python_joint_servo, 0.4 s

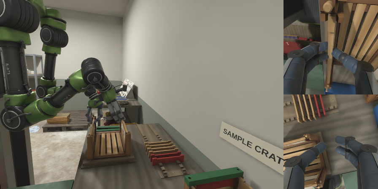R joints 20 -5 135 47 -105 93, 465 -261 272, 45 -6 -89, -16 -99 -2, 18, tips 0 -18 146, 12 17 146, -12 17 146. L joints -33 -21 129 -6 -71 -143, 328 26 143, -11 -27 -96, 99 -4 -10, 3, tips 0 9 143, 12 -11 145, -12 -10 145. Torso joints 739. Base. Camera 393 -850 490, 26 95 -18, 97 -25 6
right.servo_j([0.344, -0.095, 2.362, 0.821, -1.834, 1.628])
right.gripper.move(0.018)
right.move_thumb(0.000, -0.018, 0.146)
right.move_index(0.012, 0.017, 0.146)
right.move_middle(-0.012, 0.017, 0.146)
left.servo_j([-0.577, -0.365, 2.254, -0.112, -1.246, -2.495])
left.gripper.move(0.003)
left.move_thumb(0.000, 0.009, 0.143)
left.move_index(0.012, -0.011, 0.145)
left.move_middle(-0.012, -0.010, 0.145)
torso.move(0.739)
base.move(0.000, 0.000, 0.000)

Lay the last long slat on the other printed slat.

right.servo_j([0.298, -0.054, 2.271, 0.792, -1.804, 1.624])
right.gripper.move(0.009)
right.move_thumb(0.000, -0.014, 0.145)
right.move_index(0.012, 0.014, 0.146)
right.move_middle(-0.012, 0.014, 0.146)
left.servo_j([-0.576, -0.366, 2.253, -0.111, -1.243, -2.495])
left.gripper.move(0.001)
left.move_thumb(0.000, 0.007, 0.142)
left.move_index(0.012, -0.008, 0.144)
left.move_middle(-0.012, -0.007, 0.144)
